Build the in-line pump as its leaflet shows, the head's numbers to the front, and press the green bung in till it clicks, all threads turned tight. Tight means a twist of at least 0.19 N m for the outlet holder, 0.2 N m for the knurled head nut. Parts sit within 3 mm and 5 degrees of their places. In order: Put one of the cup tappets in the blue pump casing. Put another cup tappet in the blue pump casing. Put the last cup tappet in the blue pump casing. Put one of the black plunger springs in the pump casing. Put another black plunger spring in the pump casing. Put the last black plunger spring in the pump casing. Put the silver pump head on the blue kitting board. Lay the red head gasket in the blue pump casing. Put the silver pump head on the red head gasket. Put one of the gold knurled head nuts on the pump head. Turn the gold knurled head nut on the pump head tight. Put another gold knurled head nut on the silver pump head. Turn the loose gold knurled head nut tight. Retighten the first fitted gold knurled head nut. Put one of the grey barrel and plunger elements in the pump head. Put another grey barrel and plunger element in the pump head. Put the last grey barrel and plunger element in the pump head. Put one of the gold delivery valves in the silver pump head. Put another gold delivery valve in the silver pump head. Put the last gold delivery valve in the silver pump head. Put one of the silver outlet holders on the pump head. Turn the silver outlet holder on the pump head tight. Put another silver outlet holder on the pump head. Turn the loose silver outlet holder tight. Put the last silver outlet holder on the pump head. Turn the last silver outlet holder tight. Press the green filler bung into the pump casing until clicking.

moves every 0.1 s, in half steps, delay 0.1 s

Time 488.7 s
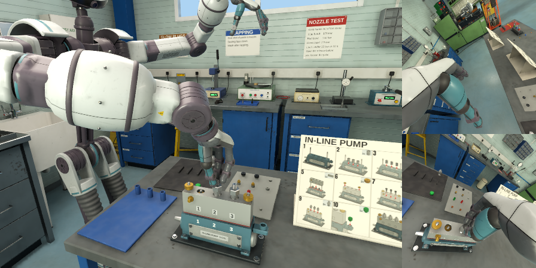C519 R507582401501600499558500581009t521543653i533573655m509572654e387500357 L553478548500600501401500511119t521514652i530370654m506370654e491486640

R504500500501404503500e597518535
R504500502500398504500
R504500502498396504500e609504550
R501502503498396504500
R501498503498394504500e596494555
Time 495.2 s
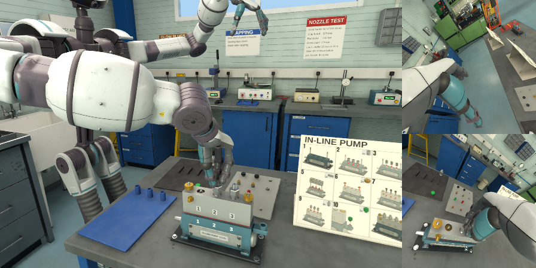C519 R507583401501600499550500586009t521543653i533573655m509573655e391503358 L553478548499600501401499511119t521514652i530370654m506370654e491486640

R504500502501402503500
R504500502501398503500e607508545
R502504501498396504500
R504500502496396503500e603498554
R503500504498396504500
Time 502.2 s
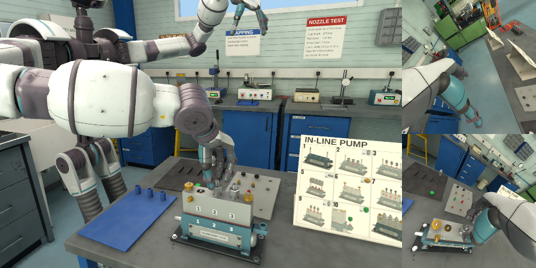C519 R508583402501600499557500582035t521530653i533585655m509585654e386509357 L553478548500600501401500511119t521514652i530370654m506370654e491486640

R502502501500394504500
R504498502500398504500e605506546
R501508503500436504500
R499516502498476504500
R496522500
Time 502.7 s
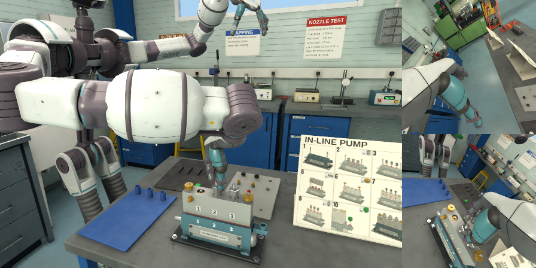C519 R508584402501600501478499598035t521530653i533585655m509585654e408517366 L554479548499600501401499511119t521514652i530370654m506370654e491486640

R498520499
R500514500
hold
hold
hold
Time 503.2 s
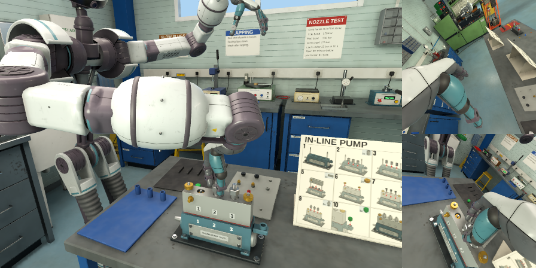C519 R508588402500600500476500597035t521530653i533585655m509585654e409519367 L554479548499600501401499511119t521514652i530370654m506370654e491486640

hold
hold
R497500496
hold
hold
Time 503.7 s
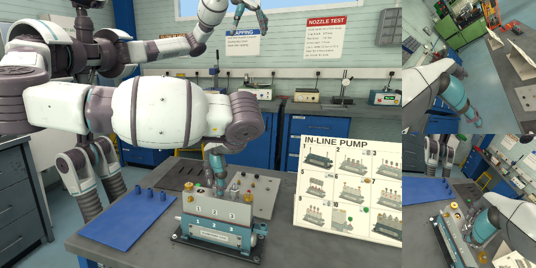C519 R507588402500600500476500597035t521530653i533585655m509585654e409519367 L553478548499600501401499511119t521514652i530370654m506370654e491486640

hold
Rt500505500i500495500m500496500
R500498500t500508500i500492500m500493500
Rt500511500i500489500m500490500
R502500501t500505500i500493500m500495500
Rt500501499i500498499m500500499
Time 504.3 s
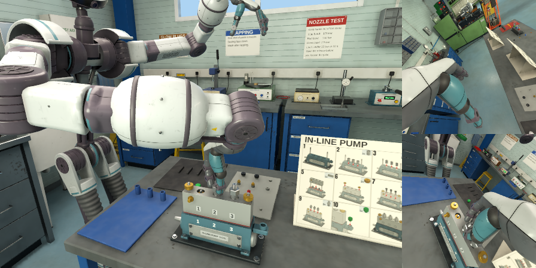C519 R507588401500600500476500597021t521537654i534578655m509579655e409519367 L553478548499600501401499511119t521514652i530370654m506370654e491486640

R500504500500502500500t502514495i499493497m500495497
R500502500500516500500t503527490i498487495m499489495
R500500500500530500500t503526491e473496487
R500500500500534500500t504528490i497485495m499489496
R499500502501536498500t506531488i497484494m500488495
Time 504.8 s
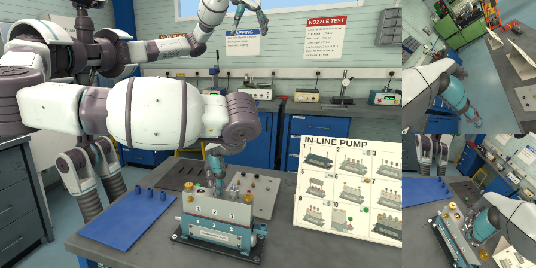C519 R508588401500600500487500599016t520539652i534576655m508576653e406519366 L554479548499600501401499511119t521514652i530370654m506370654e491486640

R499500502501536498500t507534486i496482493m500486494
R502500501501536498500t509534486
R502500501500538500500e463492484
R502500501500538500500
R502500501501536498500
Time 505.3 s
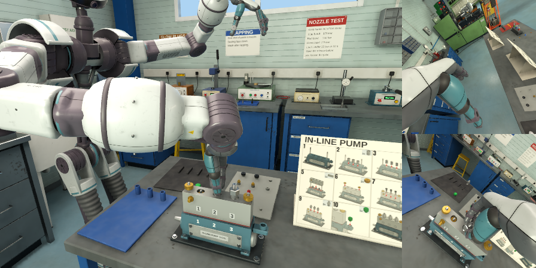C519 R507588401499600500521500598015t517540652i534575654m509576653e397518362 L553478548499600501401499511119t521514652i530370654m506370654e491486640

R502500501501536498500
R502500501501538498500t512534486
R502500501501538498500
R502500501499538497500e470484489
R502500501498538499500
